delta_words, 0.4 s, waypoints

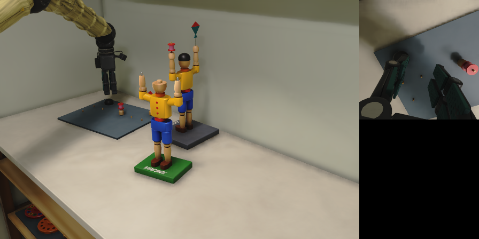R -308 506 1539, -1 100 -1, 27 -1 -96, 47. Base. Camera 598, -1 39 92, 100 3 0

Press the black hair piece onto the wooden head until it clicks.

R left 18 down 30 away 41 tipaway 1 B500500500
